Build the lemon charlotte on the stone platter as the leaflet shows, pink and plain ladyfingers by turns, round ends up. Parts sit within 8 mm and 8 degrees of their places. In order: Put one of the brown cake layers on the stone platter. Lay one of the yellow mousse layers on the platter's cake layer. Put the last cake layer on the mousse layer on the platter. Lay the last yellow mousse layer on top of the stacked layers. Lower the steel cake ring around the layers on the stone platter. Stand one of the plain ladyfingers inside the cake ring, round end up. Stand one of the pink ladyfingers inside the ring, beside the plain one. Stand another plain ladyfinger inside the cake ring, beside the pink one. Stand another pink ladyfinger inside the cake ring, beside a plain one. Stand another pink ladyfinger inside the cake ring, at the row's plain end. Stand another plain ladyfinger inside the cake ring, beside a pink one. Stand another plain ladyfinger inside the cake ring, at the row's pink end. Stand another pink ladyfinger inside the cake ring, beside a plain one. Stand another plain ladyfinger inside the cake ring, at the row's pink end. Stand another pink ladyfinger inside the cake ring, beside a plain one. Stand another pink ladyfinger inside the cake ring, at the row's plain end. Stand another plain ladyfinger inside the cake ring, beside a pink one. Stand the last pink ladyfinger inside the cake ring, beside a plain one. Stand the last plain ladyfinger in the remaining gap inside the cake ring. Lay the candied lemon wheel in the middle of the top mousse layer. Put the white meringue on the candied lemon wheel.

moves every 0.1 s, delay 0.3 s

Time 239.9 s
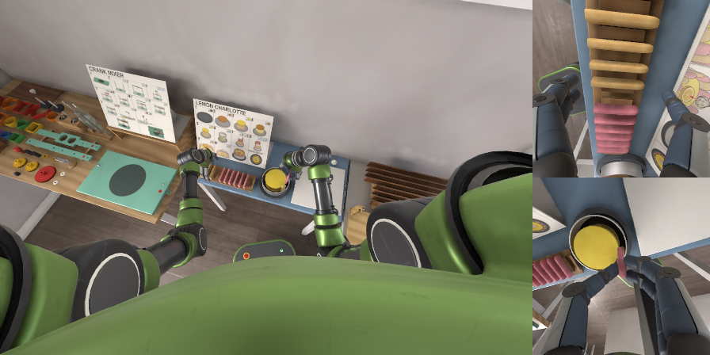C565 R525686343498600500587502452005t500490645i512512647m488512646e552653251 L425718369501600501530499595116t500567646i512435647m488434647e436649267

hold
Rt500511496i500488495m500490496
hold
hold
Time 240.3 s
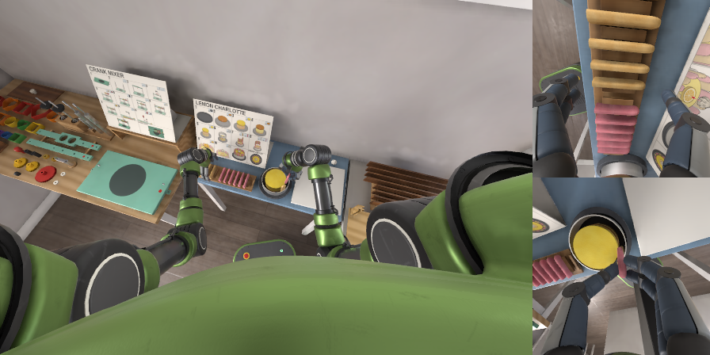C565 R525686344498600500587502452005t500490645i512512647m488512646e551653252 L425718369500600500530500595116t500567646i512435647m488434647e436649268

R500501499499500498500 L500502499t500492500i500508500m500508500
R499504499499500497500 L500506500t500488500i500512500m500512500
R499510499498500495500 L500511500t500488500i500512500m500512500
R499515499498500494500 L500515500500499500500t500489500i500512500m500512500
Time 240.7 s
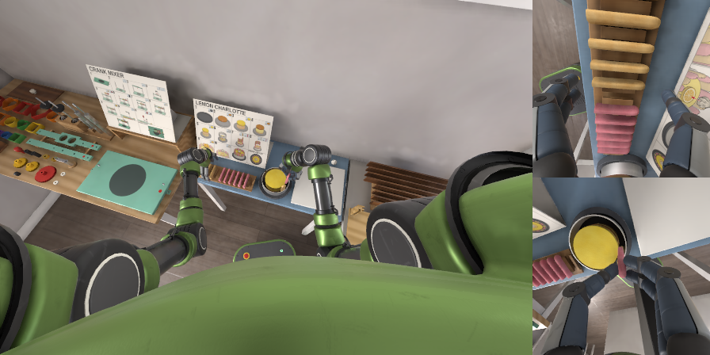C565 R525686344498600500587502452006t500489645i512511647m488512646e551653252 L425718369500600500530500595116t500567646i512435647m488434647e436649268

R499520500 L500515499t500498500i500501500m500502500
R499522500 L500512499t500496500i500503500m500503500
R499525500500500498500 Lt500496500i500504500m500504500
R499526499 L501503499t500496500i500503500m500503500
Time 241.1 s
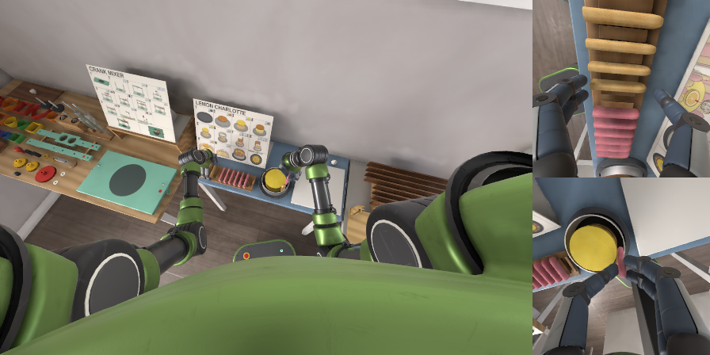C565 R524688343502600499587498452006t500489645i512511647m488512646e551653253 L425720369500600500530500595093t500556646i512446647m488446647e436649269

R500528499 L501501499i500502500m500503500
R500530499 Lt500498500i500501500
R501529499 Lt500497500i500502500m500502500
R501526499 Li500503500m500503500
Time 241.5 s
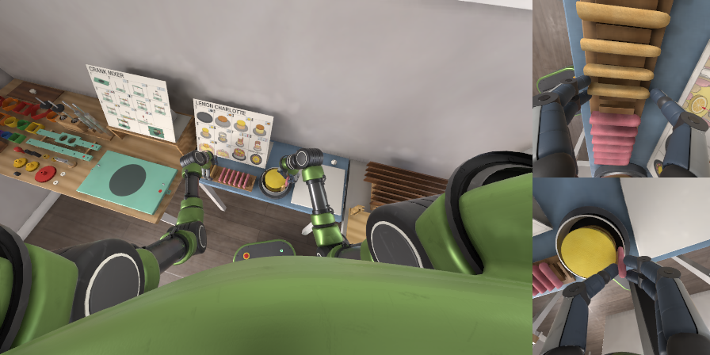C565 R524696344506600498587494452006t500489645i512511647m488512646e552653252 L425724369500600500529500596082t500550646i512451647m488451647e436649269

R501518499 Lt500497500
R500512499 Lt500497500i500504500m500503500
hold
Lt500496500m500503500
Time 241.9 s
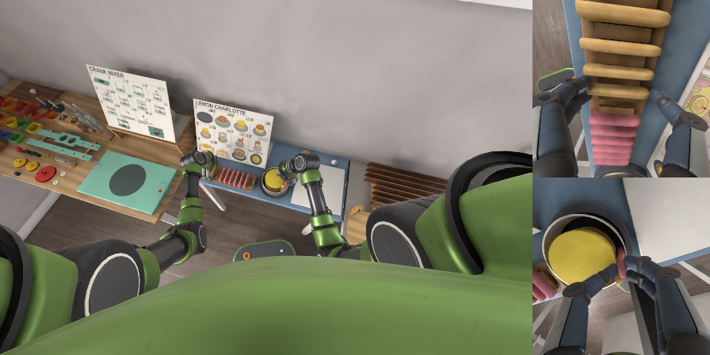C565 R524705344506600498587494452006t500489645i512511647m488512646e552653252 L425724369500600500529500596080t500549646i512452647m488452647e436649270

hold
hold
Rt500506498i500494498m500495498 L500495499
R501499499t500500501i500499500m500499500 L501490498501501499500
